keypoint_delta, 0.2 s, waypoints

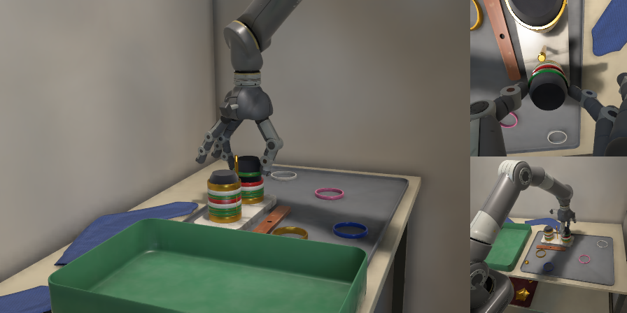R 21 323 1202, -1 100 1, -83 -1 56, 63, tips 0 -45 176, 30 111 167, 0 41 178, -30 110 168. Camera 433, -1 25 97, 100 2 0

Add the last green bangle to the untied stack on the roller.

R500513500488499508512499491t500503499i500500500m500495499r500500500
